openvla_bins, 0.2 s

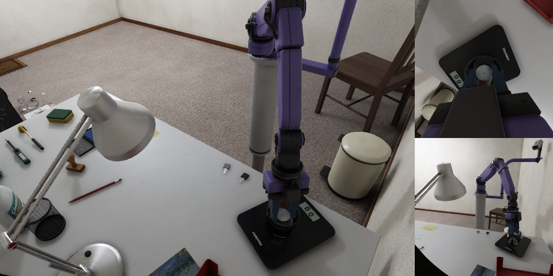R 192 189 646, 8 86 50, -99 13 -5, 37. Camera 674, -6 -74 -67

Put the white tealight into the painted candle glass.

128 131 130 128 128 128 95
